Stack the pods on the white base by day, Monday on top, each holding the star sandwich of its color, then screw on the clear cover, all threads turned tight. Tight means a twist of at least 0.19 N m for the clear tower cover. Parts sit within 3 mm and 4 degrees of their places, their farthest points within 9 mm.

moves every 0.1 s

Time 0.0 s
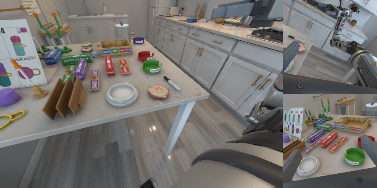C541 R551504347418515555555495583110e598566300 L440500289594512530533475409110e387554235 E469541

hold
R500498500 L500498500
R500493500e500493500 L500493500e500493500
R500487500e500487500 L500487500e500486500
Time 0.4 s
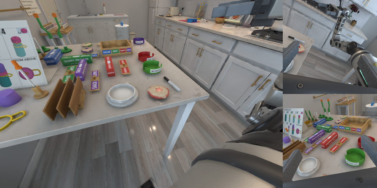C541 R551503347418515555555495583110e598566300 L440499289594512530533475409110e387555235 E469541

R500481500e500481500 L500481500e500481500
R500476500e501476501 L500476500e500477501
R500474500e502474501 L500474500e500475502
R500477500e501477501 L500477500e500478501
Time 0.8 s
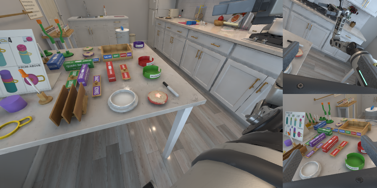C541 R551502347418515555555495583110e599565300 L440498289594512530533475409110e387554236 E469541

R500479500e500480500 L500480500e500480500
R500480500e500480500 L500480500e500479500
R500481500e500481499 L500481500e500480499
R500481500e499481500 L500481500e500480499
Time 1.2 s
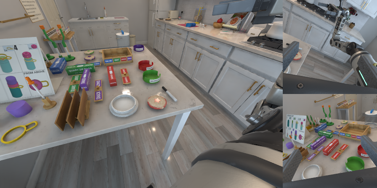C541 R551502347418515555555495583110e599564300 L440498289595512530532475409110e387553236 E469541

R500479500e500479500 L500479500e500479500
R500479500e500479500 L500479500e500479500
R500479500e500480500 L500479500e500479500
R500480500e500480500 L500479500e500480500
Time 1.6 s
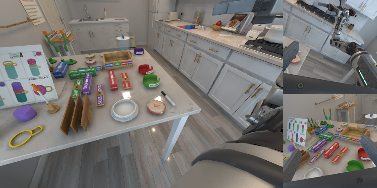C541 R551502347418515555555495583110e599565300 L440498289595512530533475409110e387554235 E469541

R500481500e500481500 L500480500e500481500
R500482500e499482500 L500482500e500482500
R500486500e498485499 L500486500e501485498
R500492500e497492498 L500492500e501491497
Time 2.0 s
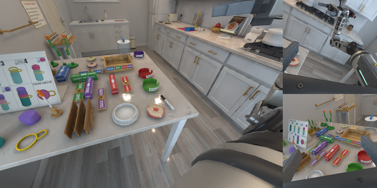C541 R551503347418515555555495583110e599566300 L440499289594512530533475409110e387555235 E469541

hold
hold
hold
hold
hold
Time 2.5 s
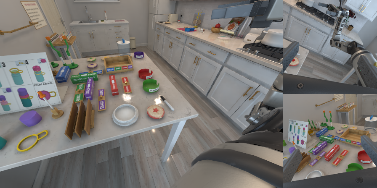C541 R551504347418515555555495583110e598566300 L440500289594512530533475409110e387555235 E469541

E508499
E532495
E566490
E596485
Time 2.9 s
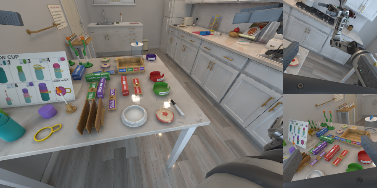C540 R569505336428515568568495573110e608566283 L450500297598512515518475405110e390555252 E478540

E613482
E609483
E587486
hold
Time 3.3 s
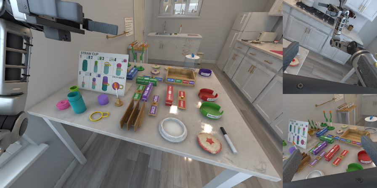C536 R608506296463515592592495538110e620568231 L484502311595512472476475406110e410557296 E503536

hold
L500500500
hold
hold
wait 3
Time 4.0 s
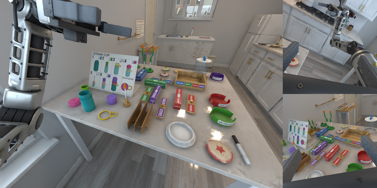C535 R611506290468515593594495533110e620568225 L488502312594512467471475408110e413557300 E506535

L501501500500500502500
L504503499500499505500
L507506499500497508500
L509510499500495512500e491484501
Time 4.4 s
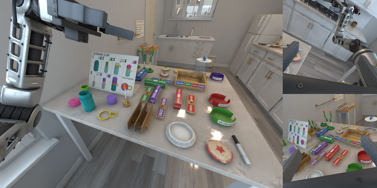C535 R611506290468515593594495533110e620568225 L490504311593521470476472407110e413554300 E506535

L510514500500493516500e487478500
L509517502500490519500e488474500
L507520505500487522500e486471498
L502523508500484523500e484468496
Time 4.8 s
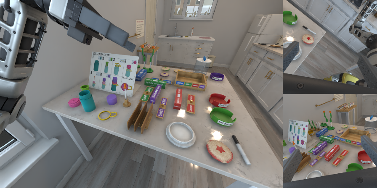C535 R611506290468515593594495533110e620568225 L493511312588544482496468405110e407544300 E506535

L496525513501481523500e481465492
Re500501500 L489526517501478523500e481465489
L481524520501475522500e481464486
L472523522501472520500e480467482
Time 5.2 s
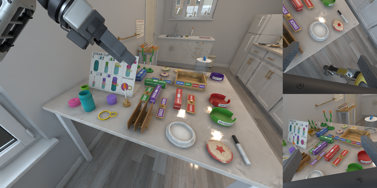C535 R611506290468515593594495533110e620568225 L488522320567574511542476412110e399529296 E506535

L465520524502471517500e480470479
L460517524503470515500e480474477
L456514522503470512500e482477476
L454511519503470510500e482481475
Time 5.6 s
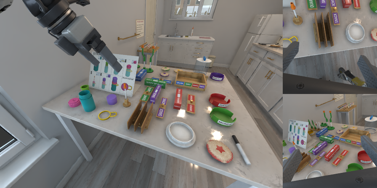C535 R611506290468515593594495533110e620568225 L470530330539584538579491439110e390518286 E506535

L453508516503472507500e484485475
L455506513503475505500e485489476
L459505510503477503500e487494479
L464505507503480502500e489495481
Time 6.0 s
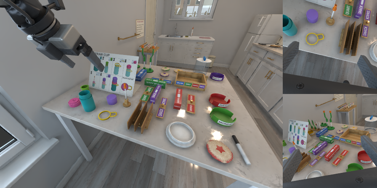C535 R611506290468515593594495533110e620568225 L451532335517584552596498472110e384513276 E506535

R500500500 L470504504503483502500e491497484
L476503503502487501500e494498488
L483502502501491500500e495500491
L490501501501494500500e497499494
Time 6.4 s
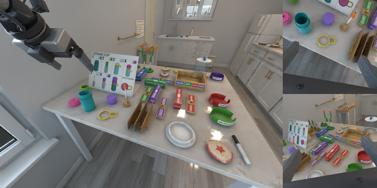C535 R611506290468515593594495533110e620568225 L442533336506582557599500489110e381512270 E506535

L496500500
hold
hold
L500500500
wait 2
R499500501
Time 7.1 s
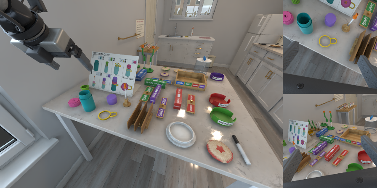C535 R611506290468515593594495533110e620568225 L441533336505582557600500491110e380512269 E506535

R497500503499499501500
R495500505499498501500e500499504
R493501507499498501500e500499507
R492501508499497501500e500500509
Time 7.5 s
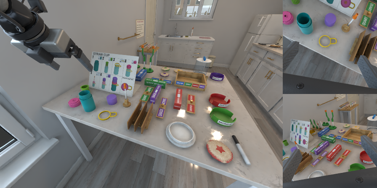C535 R609506292466516593594497535110e621568226 L441533336505582557600500491110e380512269 E506535

R490500510498497502500e501498509
R488500511497497502500e502496510
R486500512497496502500e502495511
R484500513497495502500e501495513
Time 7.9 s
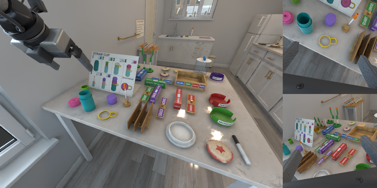C535 R605506296461518590592500539110e621566230 L441533336505582557600500491110e380512269 E506535

R482500514496495502500e501495514
R480500515496495501500e501494515
R478500515496495501500e501493516
R476500515495495501500e502491515
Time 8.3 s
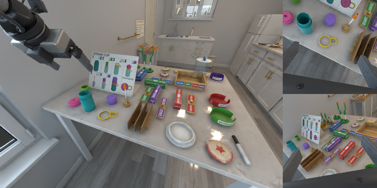C535 R596506303453523585588505547110e622563237 L441533336505582557600500491110e380512269 E506535

R475501515494495501500e502490516
R474501514494496500500e501489517
R474501514494496499500e501487517
R473502513493496499500e501486516
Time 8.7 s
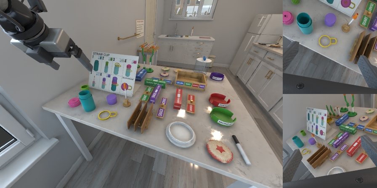C535 R585506309448531580585510552110e622558244 L441533336505582557600500491110e380512269 E506535

R473503512493496499500e500485516
R473504511493497498500e500484514
R474505511492498497500e501482513
R475506510492499496500e501481512
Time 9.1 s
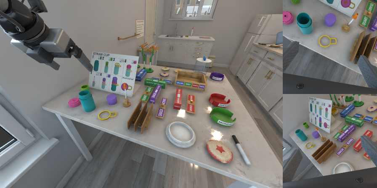C535 R573508314446541573583513554110e623551250 L441533336505582557600500491110e380512269 E506535

R476507509492500496500e500482512
R478509508492501496500e500480509
R481510507492502496500e501481506
R485511506492503495500e501478504
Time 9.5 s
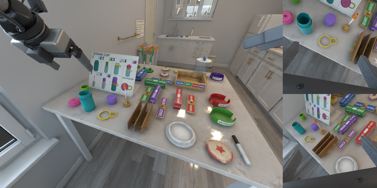C535 R564512318450553568585514551110e623542254 L441533336505582557600500491110e380512269 E506535

R487511506493504495500e500478504
R490512506493505495500e500480503
R493513506493506495500e500480502 Le500499500
R496513505493507495500e500479499 Le500500500
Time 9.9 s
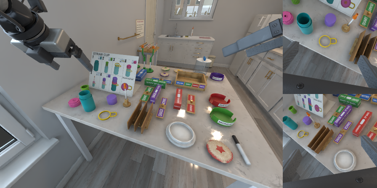C535 R559517321460564565589513543110e623533255 L441533336505582557600500491110e380512269 E506535

R499513504494508495500e499480499
R502512504494508495500e500481497
R505512504494508495500e500483497
R507512503495509496500e499483496
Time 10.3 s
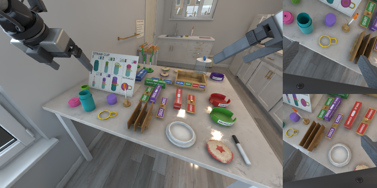C535 R559521322471572563594510533110e623525255 L441533336505582557600500491110e380512269 E506535

R508512503496509496500e500484494
R510511502496509496500e501485492
R512510502496509497500e499486494
R513509501497510497500e500488493
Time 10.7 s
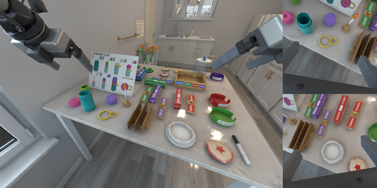C535 R564527324485578561598505517110e623519252 L441533336505582557600500491110e380512269 E506535

R513508501497509498500e500489493
R512507500497508498500e500491494
R512507500498508498500e500492494
R512506500498508498500e500492494
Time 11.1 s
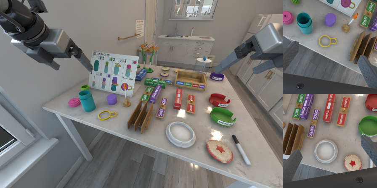C535 R569530324496580560600502504110e623515249 L441533336505582557600500491110e380512269 E506535

R511505499498507499500e500493494
R510505499499506499500e499495496
R509504499499505499500e500496495
R508503500499504499500e500496496
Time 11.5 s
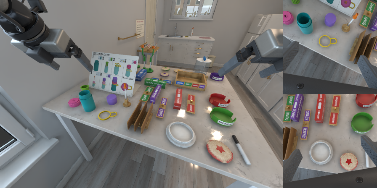C535 R574532324502581558600501495110e623512246 L441533336505582557600500491110e380512269 E506535

R506502500499504499500e500496497
R504502500e500497498
R502502499
R501500499500501500500
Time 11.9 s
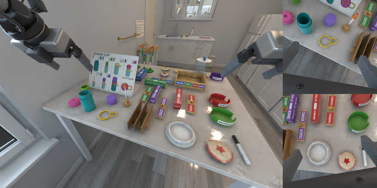C535 R576533323505582557600500491110e623511245 L441533336505582557600500491110e380512269 E506535

R501500500
hold
hold
hold
B500500498
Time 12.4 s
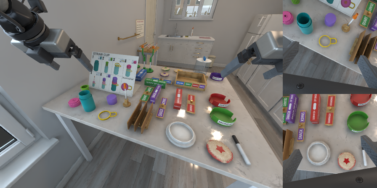C535 R576533323506582557600500490110e623511245 L441533336505582557600500491110e380512269 E506535

B500500493
B500500486
B500500479
L501500500 B500500472
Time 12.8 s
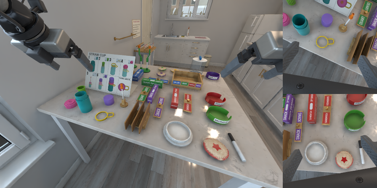C535 R576533323506582557600500490110e623511245 L441533336505582557600500491110e380512269 E506535

B500500465
R501500499 B500500458
L501500500 B500500452
B500500446
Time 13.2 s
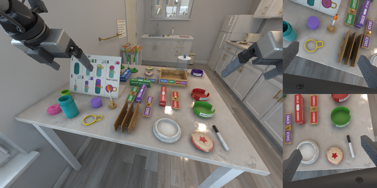C535 R576533323506582557600500490110e623511245 L442533336505582557600500491110e380512269 E506535

B500500441
B500500436
B500500432
L501500501 B500500428
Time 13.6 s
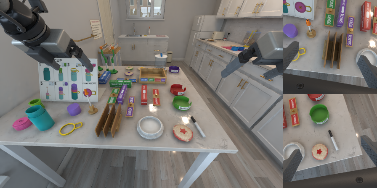C535 R576533323506582557600500490110e624511242 L442533336505582557600500491110e382512273 E506535

B500500424
B500500421
R501500499 B500500418
B500500417
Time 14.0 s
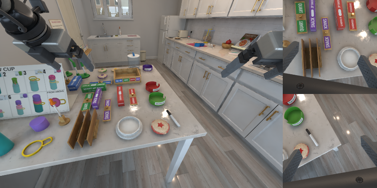C535 R576533323505582557600500490110e624512241 L442534337505582557600500491110e382512273 E506535

B500500415
B500500415
B500500415
B500500416
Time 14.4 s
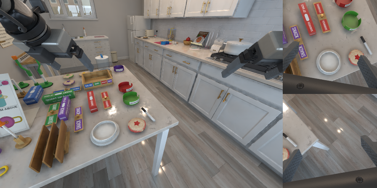C535 R576533323505582557600500490110e623512245 L442534337505582557600500491110e381512270 E506535

B500500417
B500500418
B500500421
B500500424
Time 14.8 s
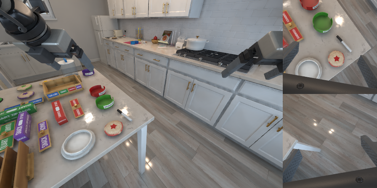C535 R576533323505582557600500490110e623512245 L442533337505582557600500491110e381512270 E506535

B500500427
B500500431
B500500436
R499500501 B500500441
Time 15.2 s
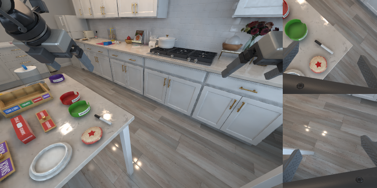C535 R576533323505582557600500490110e623512245 L442533337505582557600500491110e381512270 E506535

L499500499 B500500447
B500500452
B500500458
B500500465
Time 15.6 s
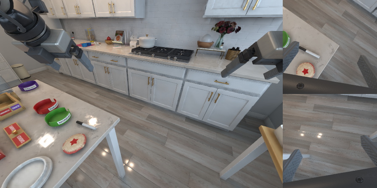C535 R576533323505582557600500490110e623512245 L442534336505582557600500491110e380512270 E506535

B500500472
R499500500 L499500500 B500500479
B500500485
R499500501 L499500500 B500500492
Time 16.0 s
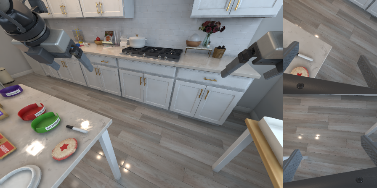C535 R576533323505582557600500490110e623511245 L442533336505582557600500491110e381512270 E506535

hold
hold
hold
hold
B501500500
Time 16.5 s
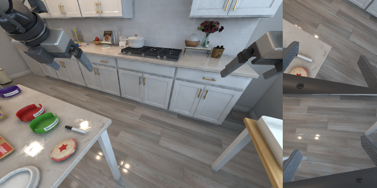C535 R576533323506582557600500490110e623511246 L441533336505582557600500491110e380512269 E506535

B506500497
B515500493
B526500488
B536499483
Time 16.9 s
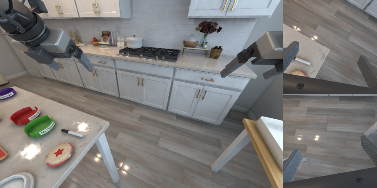C535 R576533324506582557600500490110e623511246 L441533336505582557600500491110e380512270 E506535

B545499479
B552499475
B559499472
B563498470
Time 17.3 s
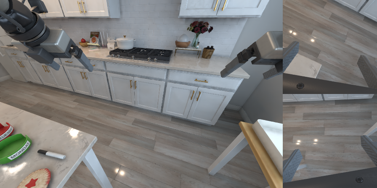C535 R576533323506582557600500490110e623511246 L441533336505582557600500491110e381512270 E506535

R501501501 B567498469
L501500501 B568498468
B568498468
R500500500 B566498468
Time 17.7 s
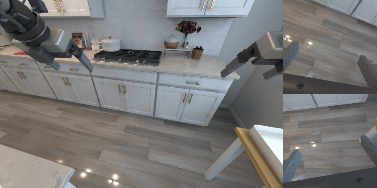C535 R576534323506582557600500490110e623511245 L442534337505582557600500491110e381512269 E506535

B564498470
B559498472
B553499475
B545499479
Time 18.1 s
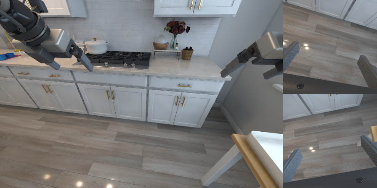C535 R576534323505582557600500490110e623511245 L442534337505582557600500491110e380512269 E506536

L500499498 B536499483
R499499499 L499499498 B526500487
B517500492
L499499498
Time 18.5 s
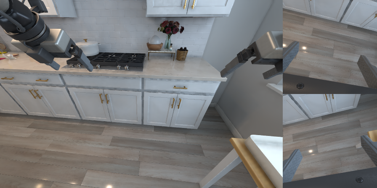C535 R576534323505582557600500490110e623511245 L441534336505582557600500491110e380512269 E506536

hold
hold
hold
hold
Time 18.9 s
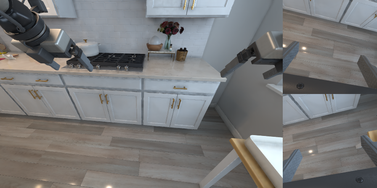C535 R576533324506582557600500490110e623511246 L441533336505582557600500491110e380512270 E506535

hold
hold
hold
B502500503
B506500507
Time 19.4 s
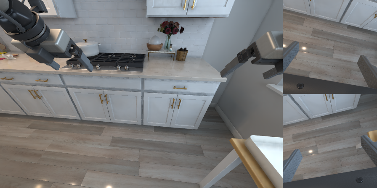C535 R576533324506582557600500490110e623511246 L441533336505582557600500491110e380512270 E506535

B511500513
B516500518
B521501524
R499500501 B525501529
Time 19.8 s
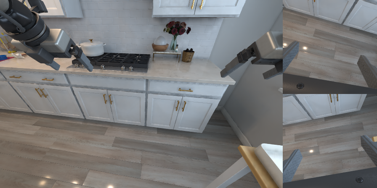C535 R576533324506582557600500490110e623511246 L441533336505582557600500491110e380512270 E506535

B529501534
L499500500 B533501539
B537501544
B541502549
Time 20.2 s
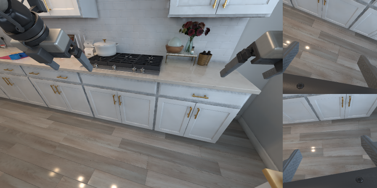C535 R576533324506582557600500490110e623511246 L441533336505582557600500491110e380512269 E506535

B545502553
L499501501 B549503557
B552503561
R499500501 B555503565
